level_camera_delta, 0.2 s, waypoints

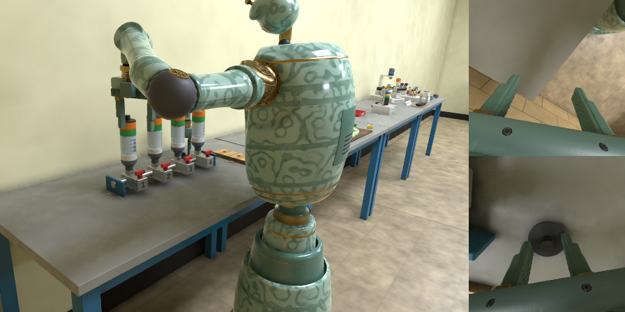R -211 511 1636, 1 100 -1, -99 1 11, 40. L -245 225 935, 0 100 0, 96 0 -27, 74. Base. Camera 542, 2 30 95, 100 -5 0

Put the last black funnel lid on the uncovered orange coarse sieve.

R500505501500500500500 L500500500 B500500500
